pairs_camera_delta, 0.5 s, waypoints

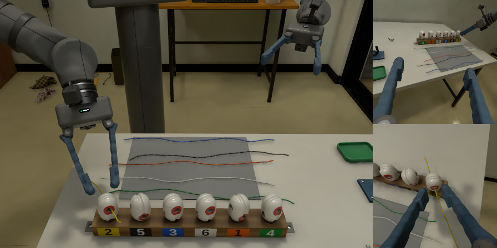R -159 113 605, 26 96 -10, -93 22 -31, 28. L 277 -162 857, -46 71 -54, -88 -27 40, 124. Camera 520, 0 -82 -57

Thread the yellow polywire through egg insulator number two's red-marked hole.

R: position x=-44 y=-1 z=+82 rotation rx=-2.1 ry=-11.1 rz=-9.1 | L: position x=+0 y=+0 z=+0
